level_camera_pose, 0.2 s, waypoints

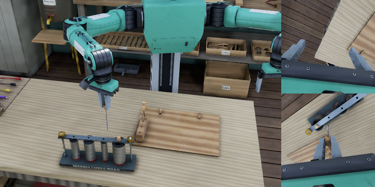R -145 836 1072, 1 100 0, -86 1 51, 15. L 567 875 1234, 0 100 0, -100 0 -8, 110. Camera 1923, 0 59 81, 100 1 0
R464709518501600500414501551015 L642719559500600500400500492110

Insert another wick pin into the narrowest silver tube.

R459709513501600499414501551000
